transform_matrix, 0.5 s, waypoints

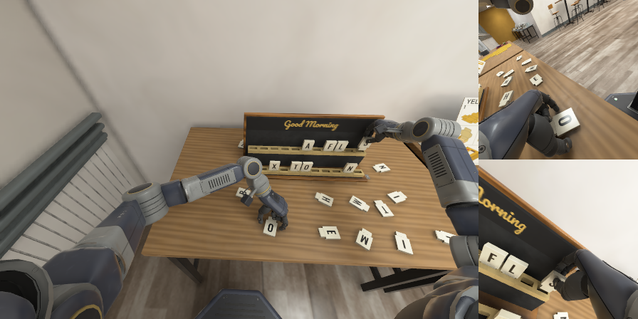R 664 -492 971, 25 -2 -97, 96 -9 26, 5, tips 15 48 121, 22 67 126, 4 70 125, -10 40 66, -21 39 60. L 374 -101 814, -23 7 -97, 29 96 0, 38, tips 16 -10 124, 16 -83 125, 7 -44 74, -10 -41 66, -21 -40 59. Base. Camera 114 1 1418, 69 3 -72, 4 -100 0
right matrix: 0.093 0.963 0.254 0.664 0.996 -0.090 -0.022 -0.492 0.002 0.255 -0.967 0.971; gripper: 0.005; thumb: 0.015 0.048 0.121; index: 0.022 0.067 0.126; middle: 0.004 0.070 0.125; ring: -0.010 0.040 0.066; little: -0.021 0.039 0.060
left matrix: -0.929 0.286 -0.234 0.374 0.277 0.958 0.073 -0.101 0.245 0.003 -0.969 0.814; gripper: 0.038; thumb: 0.016 -0.010 0.124; index: 0.016 -0.083 0.125; middle: 0.007 -0.044 0.074; ring: -0.010 -0.041 0.066; little: -0.021 -0.040 0.059
base: 0.000 0.000 0.000

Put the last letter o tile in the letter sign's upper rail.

right matrix: 0.092 0.960 0.263 0.663 0.996 -0.090 -0.022 -0.492 0.003 0.263 -0.965 0.968; gripper: 0.000; thumb: 0.015 0.060 0.116; index: 0.021 0.059 0.124; middle: 0.004 0.064 0.124; little: -0.021 0.040 0.059
left matrix: -0.929 0.286 -0.234 0.374 0.277 0.958 0.073 -0.100 0.245 0.003 -0.970 0.813; gripper: 0.039; thumb: 0.015 -0.010 0.124; index: 0.015 -0.084 0.125; ring: -0.010 -0.040 0.065; little: -0.022 -0.040 0.059
